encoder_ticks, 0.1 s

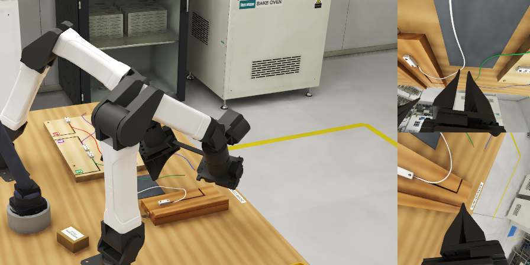R joints 7 -2 126 26 76 72, 398 -174 80, 46 30 -84, 74 40 55, 0. L joints 52 25 92 42 101 28, 334 -27 41, 36 -15 -92, 37 93 0, 17. Camera -512 -1275 914, 56 70 -44, 80 -60 5
2131,2020,3480,2344,2913,2869,0,2638,2336,3095,2530,3199,2365,17

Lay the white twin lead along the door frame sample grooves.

2131,2020,3480,2344,2913,2869,0,2638,2359,3094,2513,3198,2350,17
